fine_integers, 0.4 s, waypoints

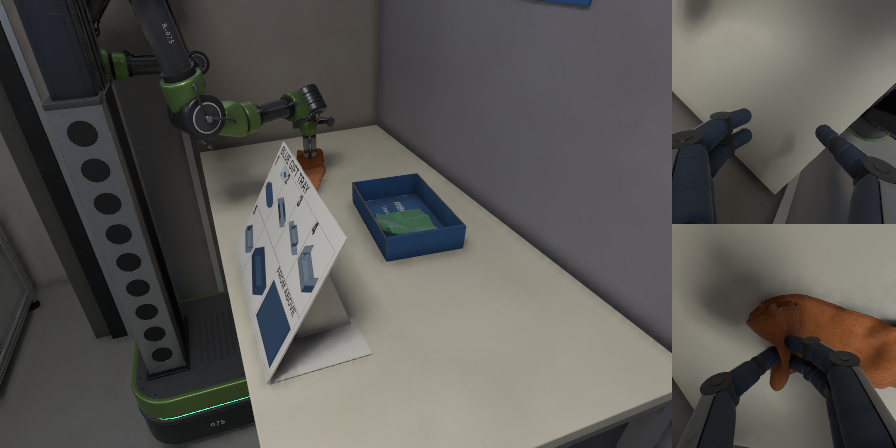R 456 79 65, 2 23 -97, -10 -97 -23, 4, tips 0 -12 145, 12 9 147, -12 9 148. L 189 204 112, 37 4 -93, -78 -52 -34, 66, tips 0 42 146, 12 -41 146, -12 -41 147. Base. Camera 156 -1223 625, 24 81 -53, 95 -30 -4
45624,7896,6505,-29088,1419,-130,374,0,-1184,14538,1151,889,14737,-1152,911,14781,18918,20445,11239,-25234,14029,-4623,6601,0,4204,14574,1152,-4123,14638,-1152,-4091,14651,0,0,0

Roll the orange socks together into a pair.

45281,5549,6188,-26571,3844,-869,0,0,584,13699,1151,-709,14013,-1152,-830,13997,18903,20442,11242,-25226,14025,-4623,6664,0,4198,14570,1151,-4133,14630,-1152,-4101,14644,0,-8,1
